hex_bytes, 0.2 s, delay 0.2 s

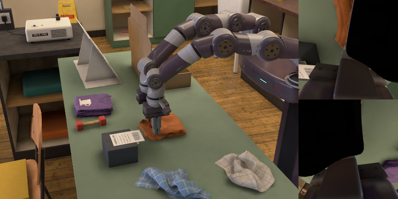R -9 776 1332, 1 100 1, -96 2 -27, 3. L 21 777 1216, 2 100 0, 96 -2 27, 3. Base. Camera 815, 0 47 89, 100 1 0

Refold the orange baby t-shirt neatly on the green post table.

7FA7E781A800800800F9180B81C817800800800F56800800800
